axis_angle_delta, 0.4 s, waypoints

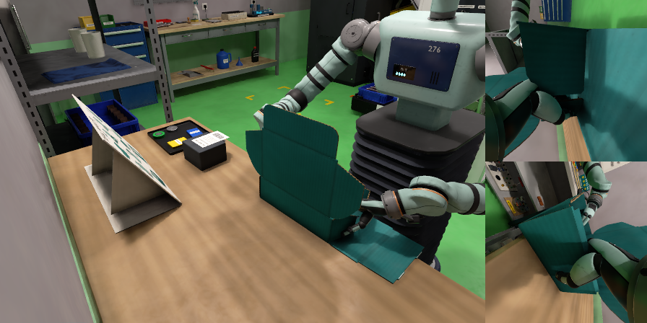R 524 -128 830, 44 11 -89, -4 99 11, 13, tips 12 29 103, 17 54 105, 3 55 105. L 531 119 822, 71 -9 -70, -4 98 -17, 0, tips 10 -32 103, 18 -40 104, 7 -44 105. Base. Camera 1024 427 1355, -48 -71 -52, -81 58 -4

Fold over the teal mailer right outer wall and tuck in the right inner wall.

right position: 0.1 -0.2 -0.3; rotation: -0.94 0.01 0.34 0.9; gripper: 0.0; thumb: 0.5 2.6 -1.2; index: -0.1 -2.1 -0.9; middle: 0.0 -0.9 -0.4
left position: 0.1 -0.1 -0.4; rotation: 0.21 -0.95 0.24 1.5; thumb: 0.6 -2.8 -1.5; index: -0.2 1.7 -1.0; middle: -0.3 1.1 -0.7
base: 0.0 0.0 0.0
